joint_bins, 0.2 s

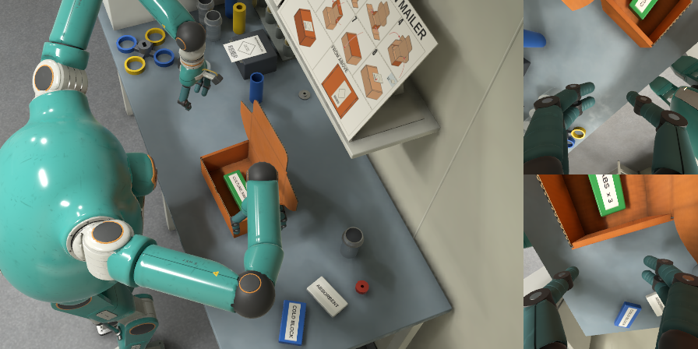R joints 96 68 -78 119 96 -83 79, 406 -181 105, -1 0 -100, 99 -15 -1, 92, tips 0 -55 146, 12 54 147, -12 53 147. L joints 143 75 -119 126 -61 69 -77, 360 195 197, -1 0 -100, -76 -65 1, 45, tips 0 31 145, 12 -30 146, -12 -30 146. Torso joints 467. Base. Camera 71 -927 1662, 22 48 -85, 94 -35 4

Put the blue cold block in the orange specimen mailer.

122 152 122 128 128 136 118 186 128 128 128 128 128 128 128 128 128 128 128 128 128 128 128 128 90 128 128 128 128 128 128 128 128 128 128 128 128 128
